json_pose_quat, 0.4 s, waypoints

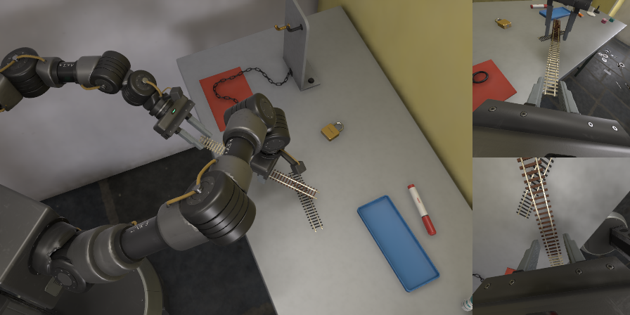R 469 -514 66, 0 4 -100, -100 7 0, 47. L 484 -326 69, -9 -85 -52, -99 11 0, 28. Camera -24 -724 1185, 39 24 -89, 42 -91 -6
{"right": {"position": [0.469, -0.514, 0.066], "rotation": [0.015, -0.682, 0.731, 0.017], "gripper": 0.047}, "left": {"position": [0.484, -0.326, 0.069], "rotation": [0.364, 0.584, -0.649, 0.324], "gripper": 0.028}}

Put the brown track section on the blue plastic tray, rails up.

{"right": {"position": [0.470, -0.514, 0.066], "rotation": [0.015, -0.681, 0.732, 0.017], "gripper": 0.007}, "left": {"position": [0.485, -0.326, 0.069], "rotation": [0.365, 0.583, -0.649, 0.325], "gripper": 0.000}}
